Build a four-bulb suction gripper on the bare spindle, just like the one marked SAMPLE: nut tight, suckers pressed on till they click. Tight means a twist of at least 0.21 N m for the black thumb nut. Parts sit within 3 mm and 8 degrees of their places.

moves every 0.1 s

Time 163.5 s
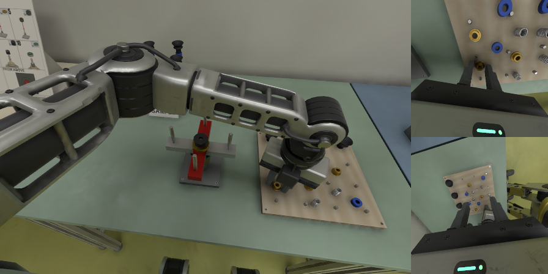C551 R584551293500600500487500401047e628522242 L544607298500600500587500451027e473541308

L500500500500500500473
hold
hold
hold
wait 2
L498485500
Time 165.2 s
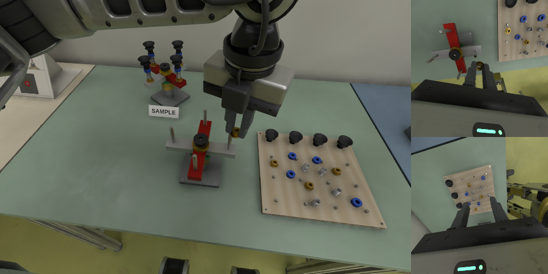C551 R584551293500600500487500401047e628522242 L513565306501600500587500451015e444520314

L448487514
L447494515
L448502514
L455511512
L464517510
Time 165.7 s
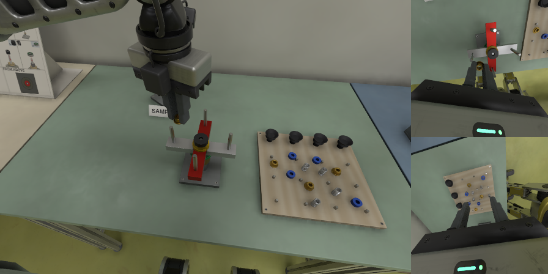C551 R584551293500600500487500401047e629522242 L487566314500600500587500451015e418522309

L480516506
L493510502
L500504500
hold
L500501500
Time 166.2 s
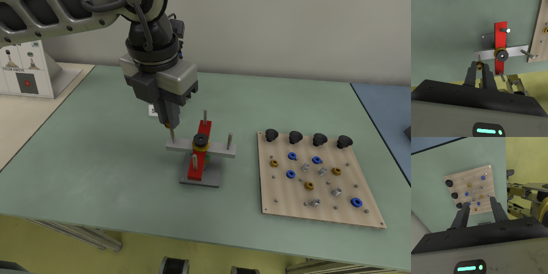C551 R584551293500600500487500401047e628522242 L484569315500600500587500451015e413525307

hold
hold
L500501500
L501503501
L501506501
L500507500
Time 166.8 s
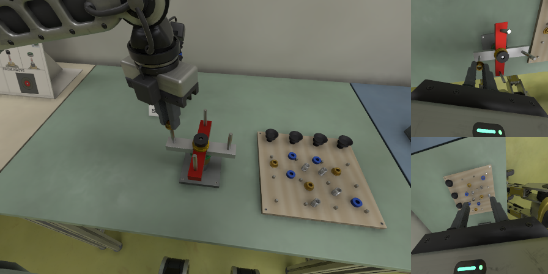C551 R584551293500600500487500401047e629522242 L484571315500600500587500451015e413526307

L500509500
L500510500
L500510500
L500510500
L500510500
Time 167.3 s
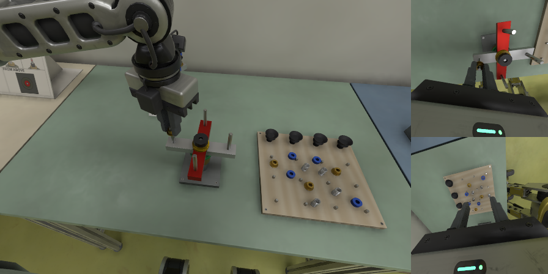C551 R584551293500600500487500401047e628522242 L484576315500600500587500451015e412528307

L500510500
L500510500
L500511500
L500511500
L500510500
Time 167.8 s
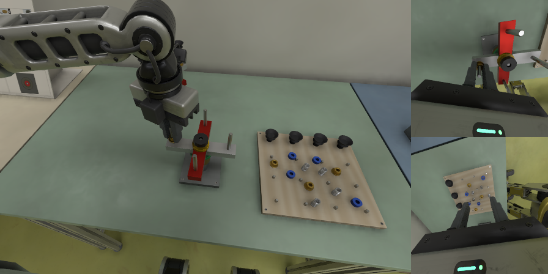C551 R584551293500600500487500401047e628522242 L484581315500600500587500451015e412531307

L500507500
L500505500
hold
hold
L500500500500500500514
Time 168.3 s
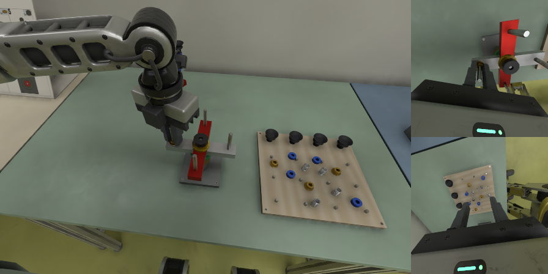C551 R584551293500600500487500401047e628522242 L484584315500600500587500451015e412532307

L500500500500500500510
hold
hold
R500502501500500500480 L500498500
R500513504 L500484500
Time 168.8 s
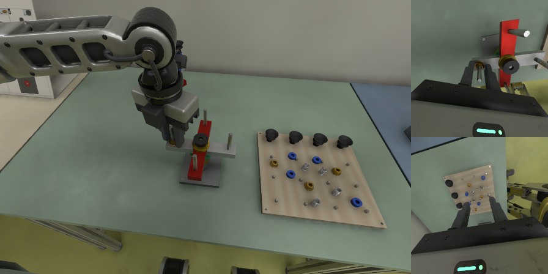C551 R584551293500600500487500401045e628522242 L484584315500600500587500451025e412532307

R500527508 L498468500
R500539512 L488460500
R500545515 L474460500
R499548516 L460466499
R499549516 L452472498
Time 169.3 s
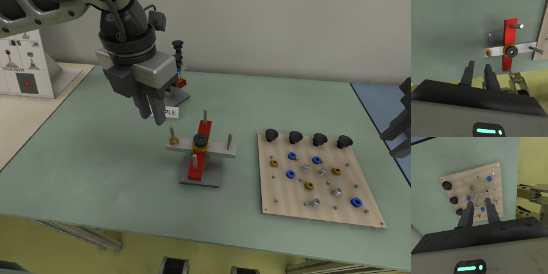C551 R584569299500600499487499401027e628527244 L476567315500600500587500451025e404524302

R500549516 L448477498
R500548515 L446479499
R500543513e496509511 L445481499
R500536510 L445482499
R500520506 L445484498
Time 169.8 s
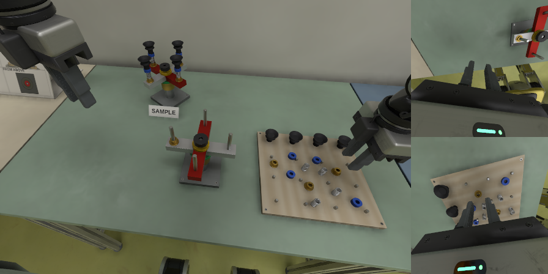C551 R584595307500600499487499401027e627533249 L445554314501600500587500451025e385523283

R500507502 L446487498
L452494499
R500500500 L462501499
L478503500
hold
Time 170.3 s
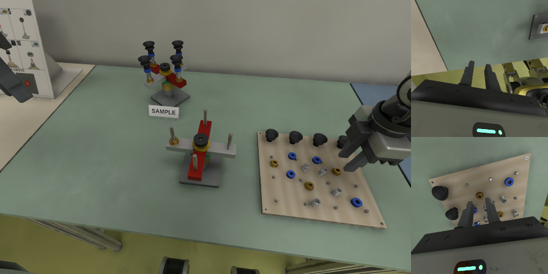C551 R584597307500600500487500401027e627534250 L424551314500600500587500451025e376525267

hold
L501500500
R500501500
R500508500
R501517499
